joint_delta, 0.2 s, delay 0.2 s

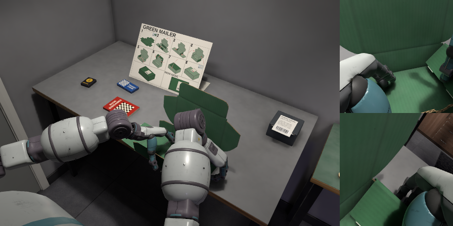R joints 36 6 -28 88 -10 -114 99, 678 -109 41, 0 19 -98, 18 -97 -18, 65, tips 22 14 153, 30 112 154, 6 86 154. L joints 27 30 -35 101 33 -54 45, 648 63 31, -2 -47 -88, -100 3 1, 119, tips 23 9 151, 30 -130 154, 6 -130 155. Torso joints 561. Base. Camera 51 -365 900, 62 43 -66, 58 -82 2

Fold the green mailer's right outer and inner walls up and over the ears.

R482445565485410495482495t499501500i500501500m500492500 L507497497490513489498499t500500500i501500500m498502501 T499 B500500500
